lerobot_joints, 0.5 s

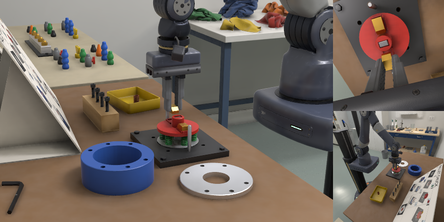R joints 4 30 102 0 48 -86, 444 -27 950, 0 0 -100, 99 -14 0, 15. Torso joints 538. Base. Camera 1043 947 1329, -48 -81 -33, -86 51 0
{"j1.pos": 4.1, "j2.pos": 30.3, "j3.pos": 102.2, "j4.pos": -0.2, "j5.pos": 47.7, "j6.pos": -86.1, "grip.pos": 13, "t1.pos": 538.1, "forward.pos": 0.0, "left.pos": 0.0, "turn_left.pos": 0.0}

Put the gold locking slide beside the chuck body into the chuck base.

{"j1.pos": 3.8, "j2.pos": 33.0, "j3.pos": 102.9, "j4.pos": -0.2, "j5.pos": 44.3, "j6.pos": -85.7, "grip.pos": 0, "t1.pos": 538.1, "forward.pos": 0.0, "left.pos": -0.1, "turn_left.pos": 0.0}
